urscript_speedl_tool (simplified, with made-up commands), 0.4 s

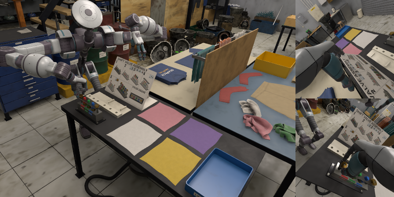R -426 807 1296, 0 100 0, 65 0 76, 16, tips 17 34 154, 28 84 155, 9 55 88. L -50 597 1546, 0 100 0, -54 0 84, 119, tips 22 14 152, 30 -130 154, 6 -130 154. Base. Camera 941, 3 53 85, 100 -5 0

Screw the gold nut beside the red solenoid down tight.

right: speedl(in_tool([0.000, 0.000, 0.000, 0.00, 0.00, 0.00]), a=5)
right: rq_move(255)
right: set_thumb([-0.011, 0.031, -0.002])
right: set_index([0.014, -0.030, -0.003])
right: set_middle([0.000, 0.000, 0.000])
left: speedl(in_tool([0.000, 0.000, 0.000, 0.00, 0.00, 0.00]), a=5)
left: rq_move(0)
left: set_thumb([0.000, 0.000, 0.000])
left: set_index([0.000, 0.000, 0.000])
left: set_middle([0.000, 0.000, 0.000])
set_base([0.000, 0.000, 0.000])
